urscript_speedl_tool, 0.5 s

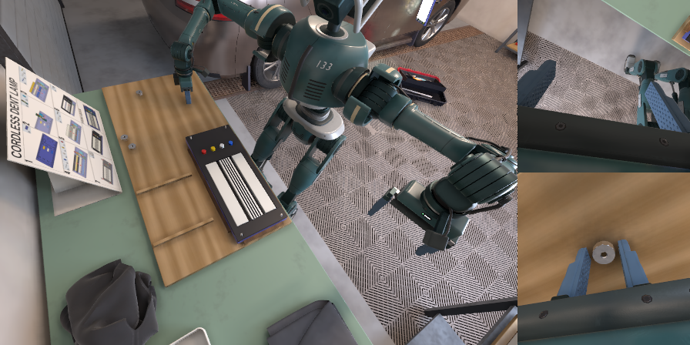R -226 710 864, 0 100 0, 24 0 -97, 35. L 365 463 193, 0 100 0, -70 0 72, 110. Base. Camera 1564, 10 82 57, 99 -12 0

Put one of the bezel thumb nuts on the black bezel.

speedl(in_tool([0.000, 0.000, -0.008, 0.00, 0.00, 0.00]), a=5) # right
rq_move(255) # right
speedl(in_tool([0.000, 0.000, 0.000, 0.00, 0.00, 0.00]), a=5) # left
rq_move(0) # left
set_base([0.000, 0.000, 0.000])
